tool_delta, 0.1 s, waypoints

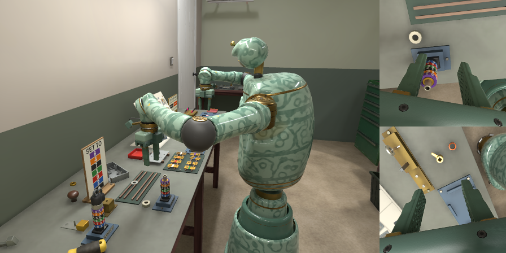R 96 358 1526, 0 100 0, 88 0 -48, 50. L -143 400 847, 1 100 1, 53 -1 85, 44. Base. Camera 558, 0 30 95, 100 0 0

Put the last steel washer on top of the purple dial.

R500500500500499500500 L556508531501500554500 B500499501
